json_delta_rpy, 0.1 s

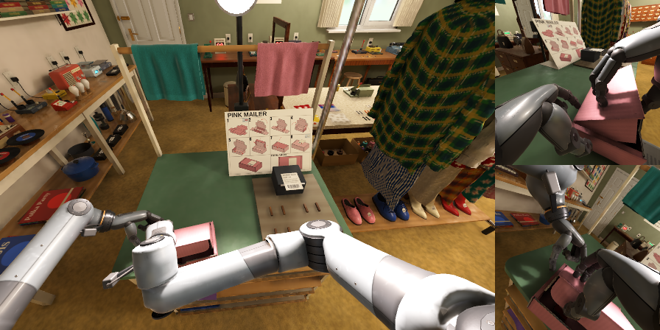R 391 222 902, 6 12 -99, 95 29 10, 49, tips 16 10 124, 26 74 124, 6 77 124, -15 72 121. L 448 273 857, -36 -45 -82, -77 64 -1, 41, tips 17 -7 124, 27 -85 124, 6 -44 75, -13 -40 67. Base. Head -6 43. Camera 131 -9 1454, 73 -7 -68, -10 -100 0

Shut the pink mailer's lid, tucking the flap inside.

{"right": {"position": {"x": -0.1, "y": -0.3, "z": -2.0}, "rotation": {"roll": 0.2, "pitch": -0.8, "yaw": -0.2}, "grip": 0.35}, "left": {"grip": 0.41}}
